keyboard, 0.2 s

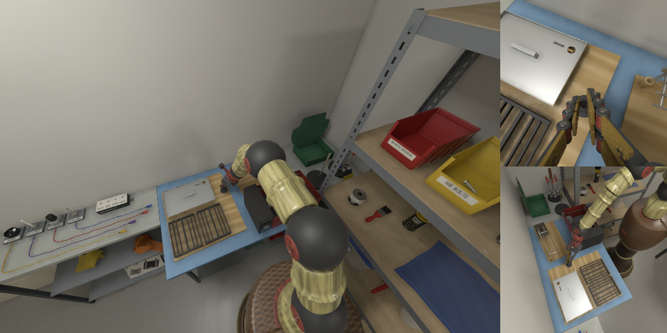R -162 943 653, -39 87 30, 60 0 80, 12. Base. Camera 1050, 0 76 65, 100 0 0

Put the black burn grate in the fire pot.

> d34 r29 w5 e3 x12
